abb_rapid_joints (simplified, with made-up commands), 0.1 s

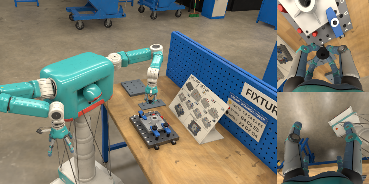R joints 124 101 -124 139 -79 73 133, 289 -359 167, -1 0 -100, -17 98 0, 126, tips 0 -73 123, 72 0 123, 0 72 123, -72 0 123. L joints 74 81 -68 129 -84 85 -39, 357 303 145, 0 0 -100, -22 -98 0, 28, tips 0 21 123, 21 0 123, 0 -20 122, -20 0 123. Torso joints 448. Base. Camera 1128 -864 1079, -51 68 -53, 77 63 6
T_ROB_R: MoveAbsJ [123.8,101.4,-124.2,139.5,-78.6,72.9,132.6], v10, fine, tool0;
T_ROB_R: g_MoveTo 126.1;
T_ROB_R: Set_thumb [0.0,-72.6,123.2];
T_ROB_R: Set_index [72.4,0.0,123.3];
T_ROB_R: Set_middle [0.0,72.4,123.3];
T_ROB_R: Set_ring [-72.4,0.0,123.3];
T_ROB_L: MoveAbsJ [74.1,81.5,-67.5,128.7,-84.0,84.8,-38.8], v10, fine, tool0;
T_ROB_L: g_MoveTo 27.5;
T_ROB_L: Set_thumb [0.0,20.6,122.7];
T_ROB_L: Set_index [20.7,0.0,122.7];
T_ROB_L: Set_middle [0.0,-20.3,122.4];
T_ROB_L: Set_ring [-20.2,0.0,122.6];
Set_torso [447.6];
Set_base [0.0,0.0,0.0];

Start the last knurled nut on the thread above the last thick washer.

T_ROB_R: Set_thumb [0.0,-72.5,123.2];
T_ROB_R: Set_index [72.3,0.0,123.3];
T_ROB_R: Set_middle [0.0,72.3,123.3];
T_ROB_R: Set_ring [-72.3,0.0,123.3];
T_ROB_L: MoveAbsJ [76.7,70.6,-68.1,127.2,-85.9,86.8,-22.6], v500, fine, tool0;
T_ROB_L: g_MoveTo 12.6;
T_ROB_L: Set_thumb [0.0,6.9,115.6];
T_ROB_L: Set_index [0.9,0.0,112.6];
T_ROB_L: Set_middle [0.0,-2.2,113.2];
T_ROB_L: Set_ring [-1.2,0.0,112.6];
